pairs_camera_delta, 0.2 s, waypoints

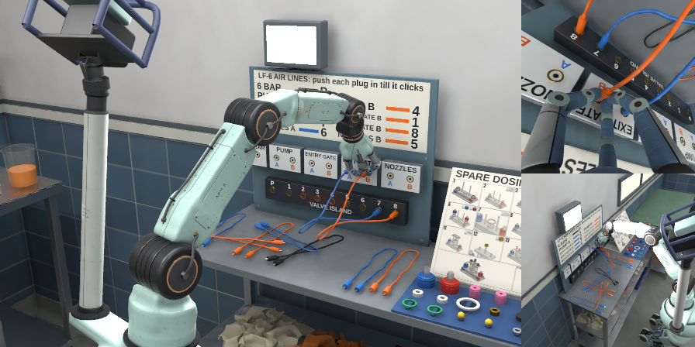R 298 -6 1832, 27 66 70, -88 -12 45, 4, tips 0 -19 144, 3 3 146, -6 2 147. Base. Camera 1677, -3 -95 -32

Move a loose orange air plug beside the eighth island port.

position x=+2 y=+0 z=+4 rotation rx=+0.1 ry=-0.1 rz=-0.1 grip=+6 thumb thumb_x=+0 thumb_y=-19 thumb_z=-1 index index_x=+3 index_y=+0 index_z=+0 middle middle_x=-1 middle_y=+2 middle_z=+0
